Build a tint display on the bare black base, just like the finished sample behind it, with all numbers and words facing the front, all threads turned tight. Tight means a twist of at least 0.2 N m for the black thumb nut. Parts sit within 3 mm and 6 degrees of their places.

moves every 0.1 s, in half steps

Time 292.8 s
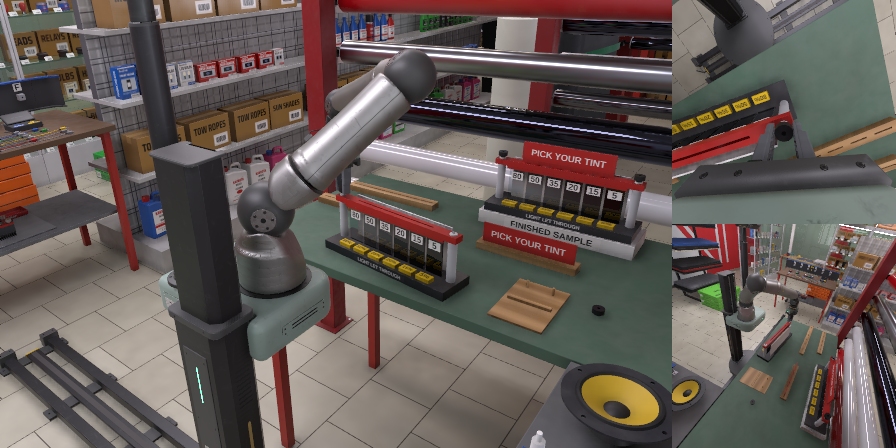C526 R498643599500600500451500587025e531553520

R501502498500604500500
R502502497500614500500e447450504
R502502497498616499500
R502502497498616499500
R502502497498618499500
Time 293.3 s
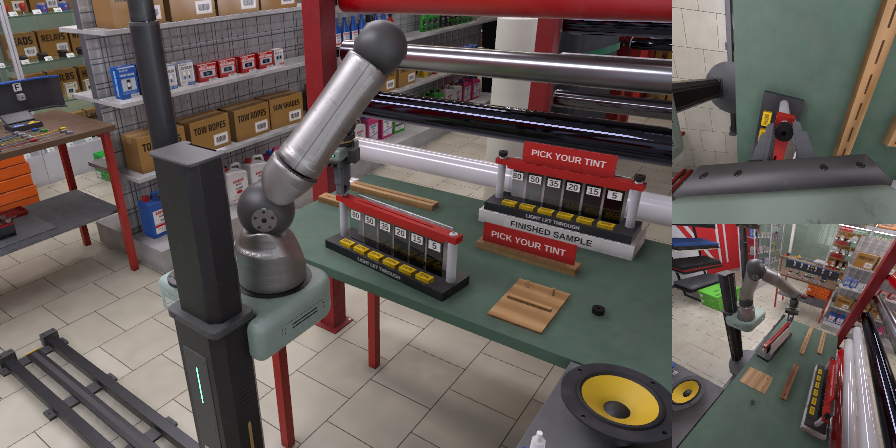C526 R498643599499600500545500589025e516539522

R502502497498618499500e438462512
R500502496498616499500
R499502497498616499500
R499502497498618499500
R499502497499616502500e451480514
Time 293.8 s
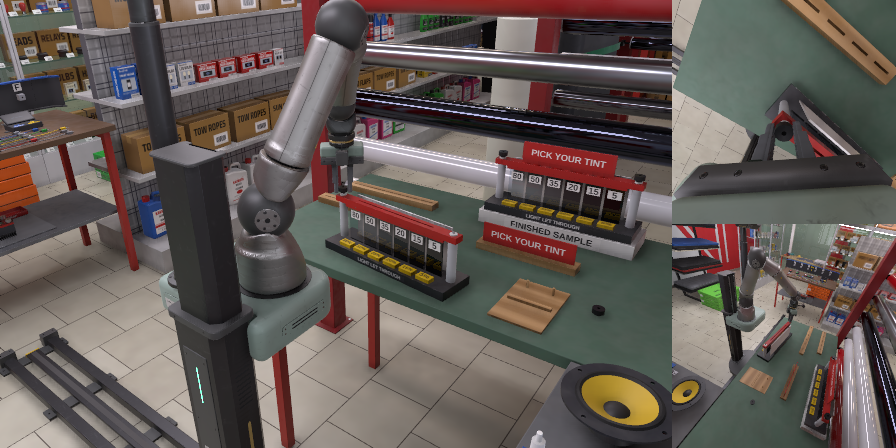C526 R498643599500600501599500490025e499530526

R499502497499616502500
R499502497498616499500
R499500497498618499500e466490512
R499500497499616502500
R499500497500616500500
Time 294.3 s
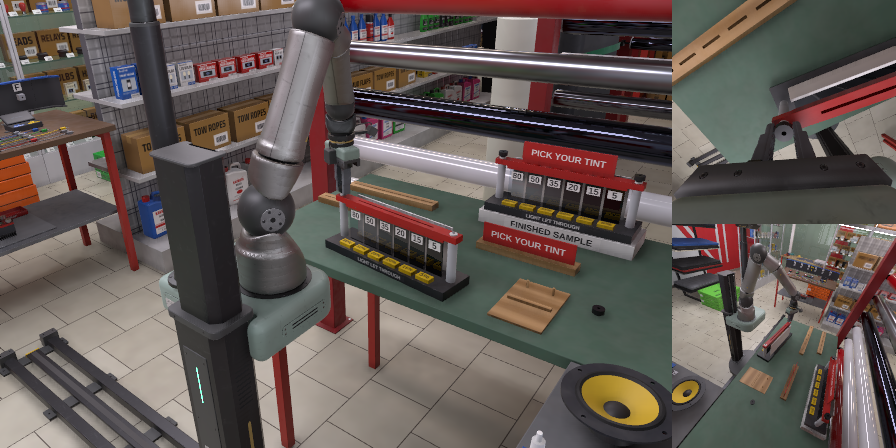C526 R498643599500600500537500407025e489526529

R500500500498616499500
R500500500500616500500
R500500500500616500500
R500500500500612500500
R500500500500590500500e492498505
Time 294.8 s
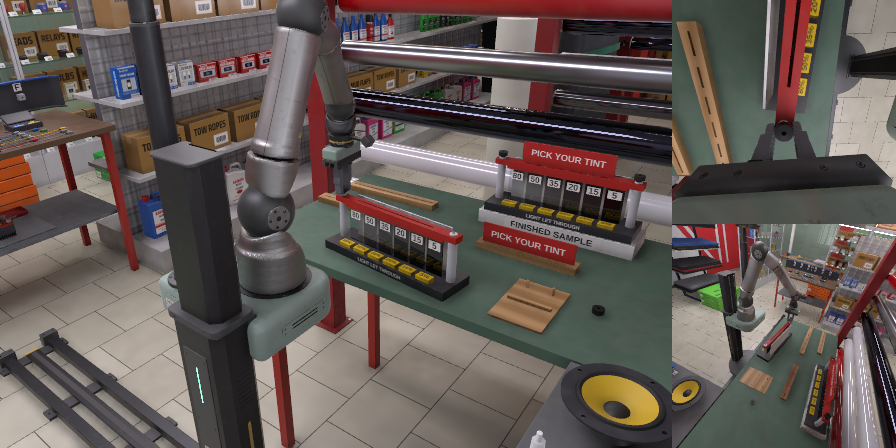C526 R498643599500600500435500424025e482525532

R500500500500564500500
R500500500500534500500
R500500500500512500500
hold
hold
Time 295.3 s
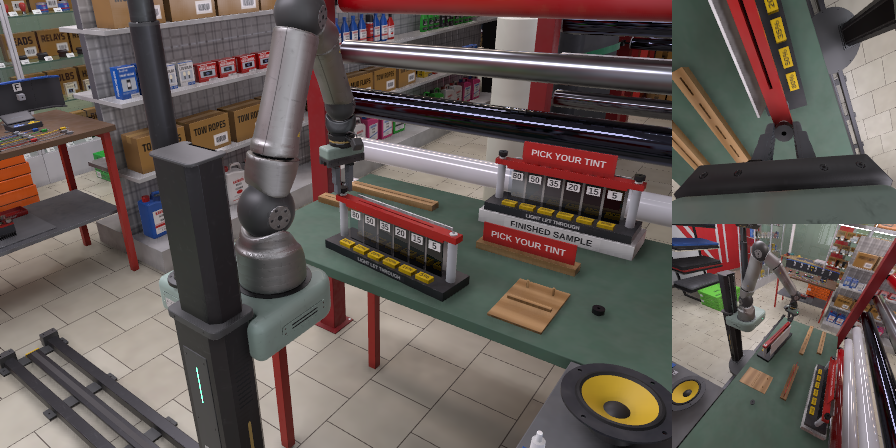C526 R498643599500600500415500447025e481525532

R500500500500500500511
hold
hold
hold
R500500500500488500500
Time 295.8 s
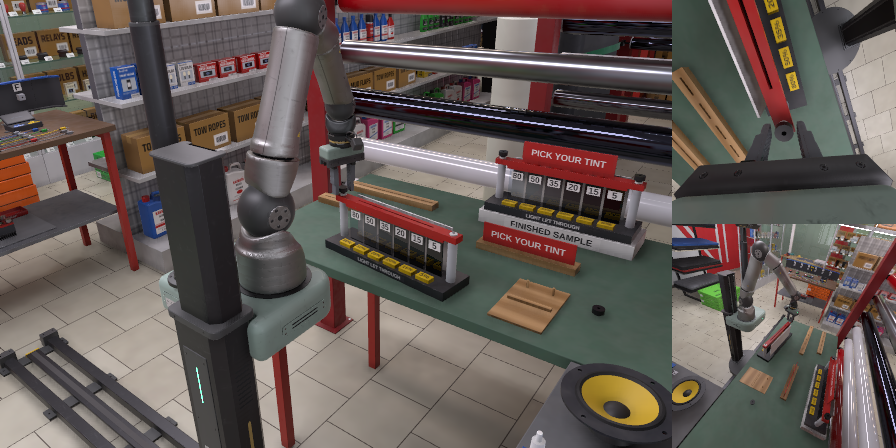C526 R498643599500600500415500447036e481525532

R501500498500466500500
R501500498500438500500
R500500500500412500500
R500500500500398500500e521504492
R500500500500392500500
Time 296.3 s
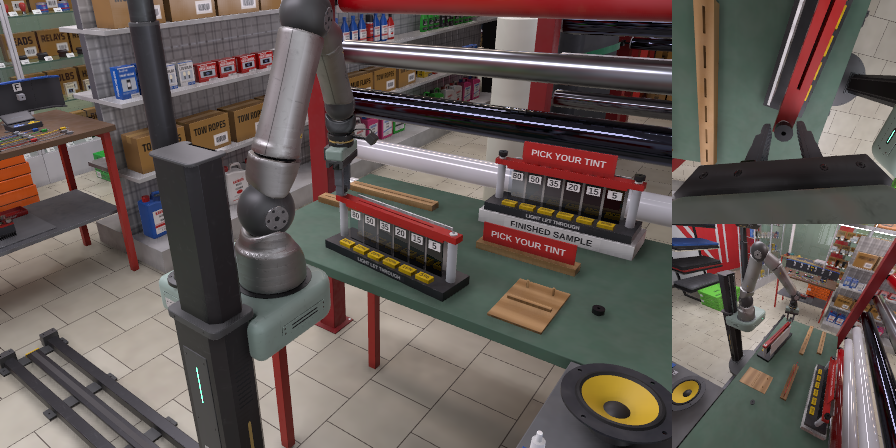C526 R498643598500600500473500404036e484525531

R500500500500392500500
R499502502500392500500
R500502500500392500500
R501500498499392502500e534510488
R500500500500392500500
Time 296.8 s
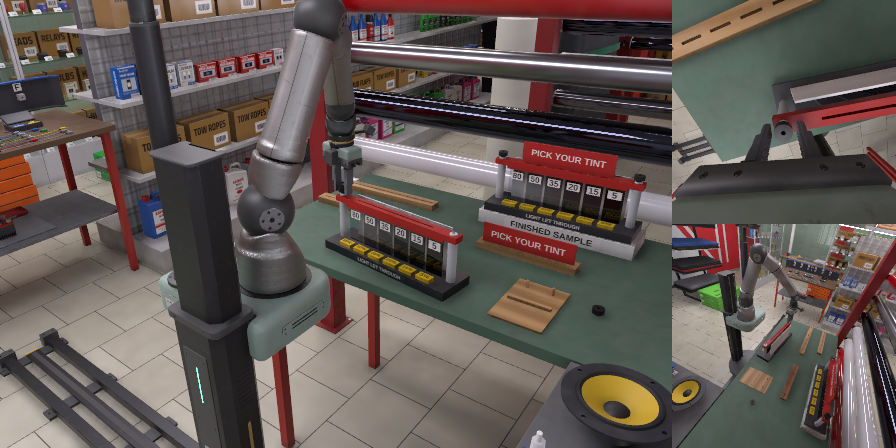C526 R498643598500600500569500427036e491527529

R502500501500392500500
R498500499500392500500e544514487
R500500500500392500500
R501500498500392500500
R499500502500392500500e555526485
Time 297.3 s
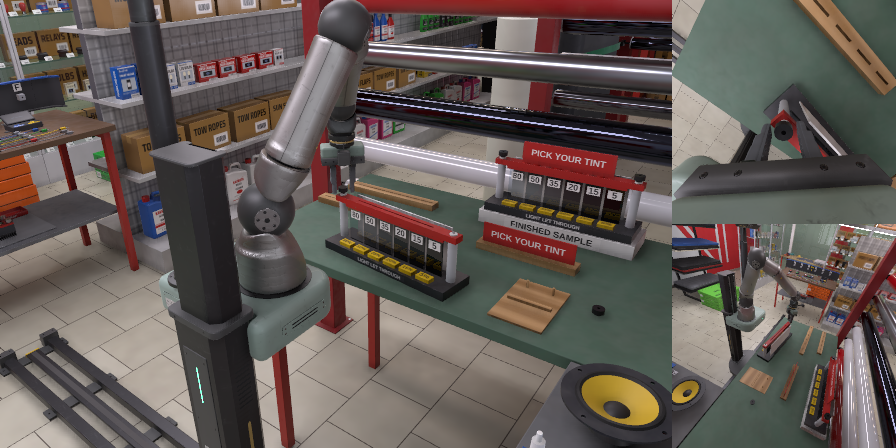C526 R498643598500600500598500522036e502531525

R500500500500392500500
R500500500500392500500
R500500500500392500500e561540489
R500502500500392500500
R502502501500392500500
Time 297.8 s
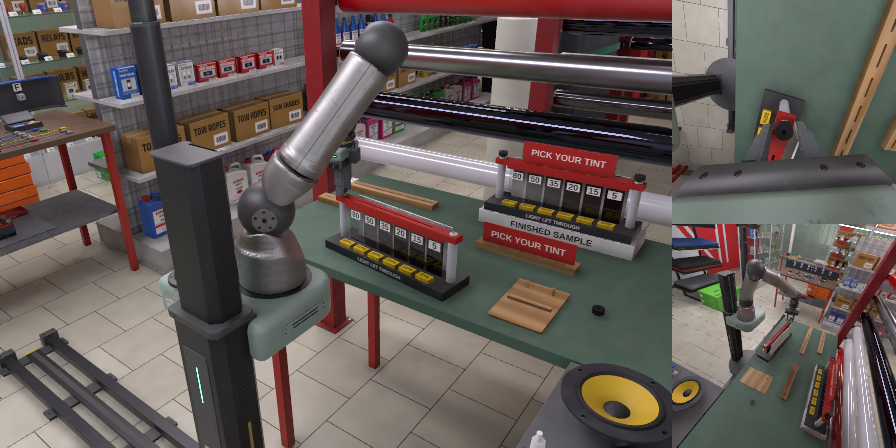C526 R499643598500600500541500591036e519541522

R498500499500392500500
R500500500500392500500e556554493
R500500500500392500500
R500500500500392500500
R500500500500392500500
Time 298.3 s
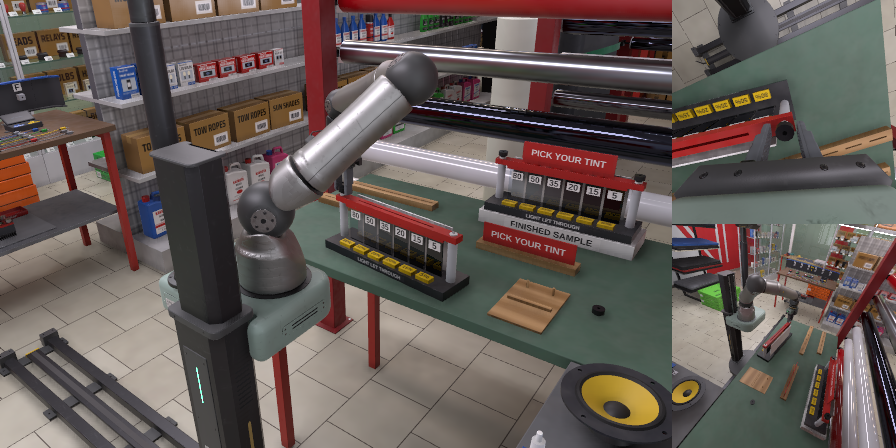C526 R498643598500600500435500576036e533555520

R500500500499394502500e543556504
R500500500499392502500
R500502500500404500500
R498502499500426500500
R500500500500454500464e515526502
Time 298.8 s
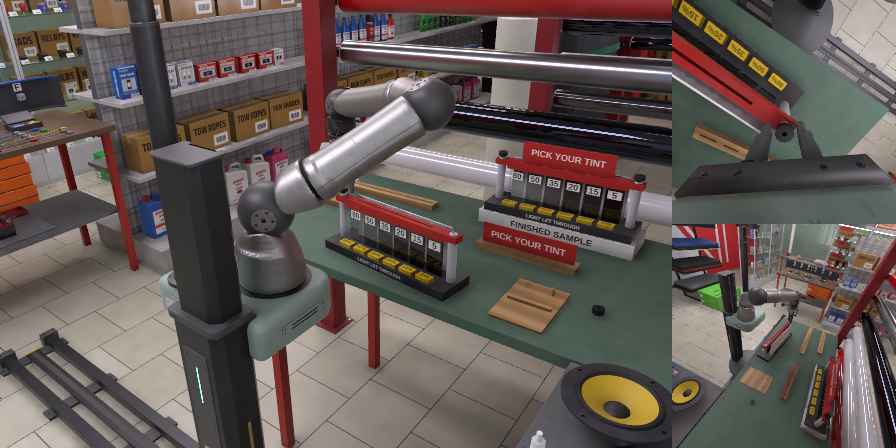C526 R498643598500600499400500501036e542567521

R500500500500480500500
R500500500
hold
R500500500500514500500
R500500500500536500500
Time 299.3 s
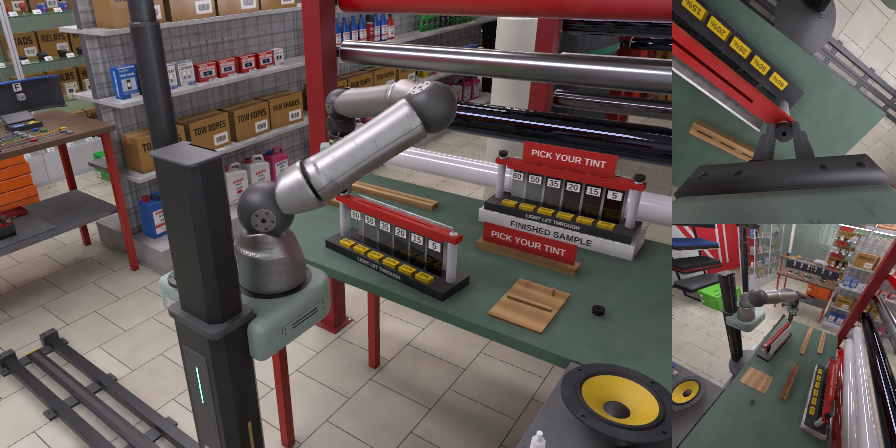C526 R498643598500600500400500504023e543569521

R500500500500562500500
R500500500500588500500
R500500500498602499500e469452497
R503500499498606499500
R503500499498608499500
